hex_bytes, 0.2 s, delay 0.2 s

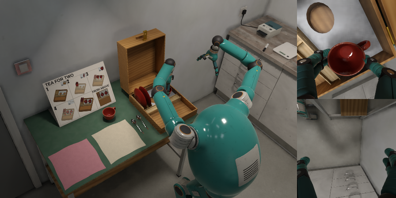R 480 1238 1596, -8 99 9, -60 -12 79, 126, tips 0 -91 135, 12 89 136, -12 90 136. L 192 1382 1504, -3 100 1, 2 -1 100, 73, tips 0 47 146, 12 -42 146, -12 -45 146. Base. Camera 1446, 4 70 71, 100 -5 0

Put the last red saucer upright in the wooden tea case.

8008008008008008000008008008008008008008008008008008008008008008006A080089380C80078380D8007897F1800800800
